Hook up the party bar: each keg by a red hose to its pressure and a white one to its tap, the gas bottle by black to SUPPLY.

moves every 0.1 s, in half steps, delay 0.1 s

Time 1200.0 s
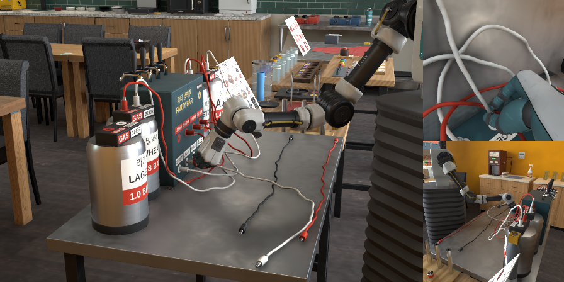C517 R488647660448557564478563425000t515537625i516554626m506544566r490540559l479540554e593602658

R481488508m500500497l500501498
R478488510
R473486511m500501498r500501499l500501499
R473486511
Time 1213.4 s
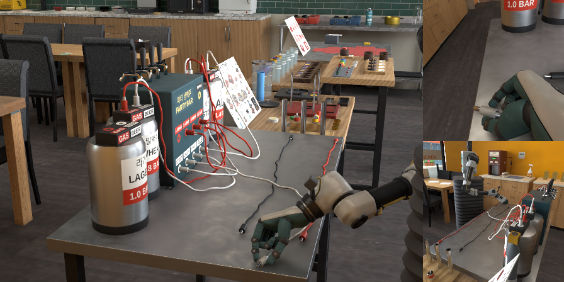C517 R525656522465575444416500554006t516531624i516561626m507544574r490540566l479539559e639611561

Ri500494500
Rt499501499i500497499
Rt500507498i501492497m500500499r500500499l500500499
Rt500513495i502486494m500500497r500500497l500500497
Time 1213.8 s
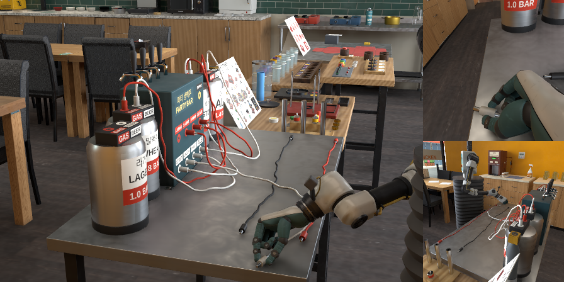C517 R525655522465575444416500554005t516532625i516559626m507544574r490540566l479539559e639612561

Rt501517494i503484494l501500497
R499494498m500500497r500500497
R499484498t500517494m500500497r500500497l501501498
R499470498t500514496i501487495m500500497l500500498
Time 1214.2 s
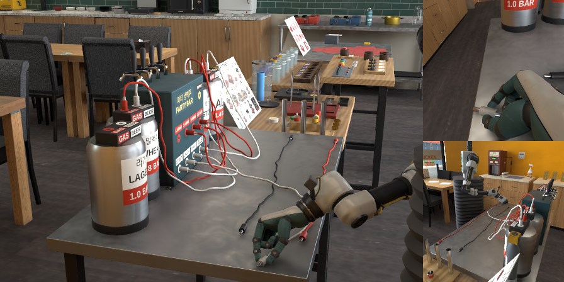C517 R525654522465575445416500554003t516533624i517558625m507544570r490540562l479540556e639611561

R501466497t500509498i500492497m500500497r500500497l500500498
R501476497t501507498i501493498m500500497r500500497l500500498
Rm500500497l500501498
Ri501493498m500500497r500501498l500501498
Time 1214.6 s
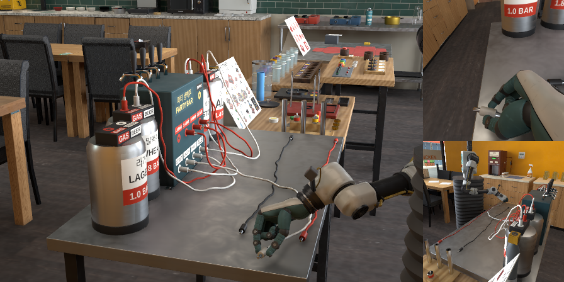C517 R525650522465575445416500554004t515533624i516559626m507544567r490540559l479540553e639611562

Rm500500497
R499494498
R499480498502496503500t501509498i501492497r500501499l500501499
R493464497504490507500m500501499
